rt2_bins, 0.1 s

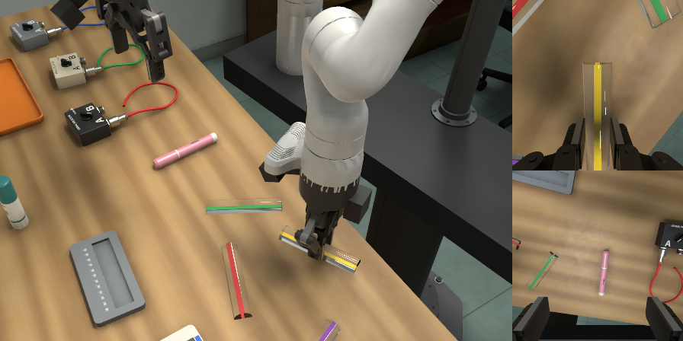R 503 -205 236, 0 0 -100, 0 -100 0, 85. L 419 89 44, 0 0 -100, -95 -31 0, 23. Camera 810 401 679, -46 -53 -71, -76 66 0

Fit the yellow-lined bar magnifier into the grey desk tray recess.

0 128 128 128 128 128 128 0 140 121 137 127 127 123 251
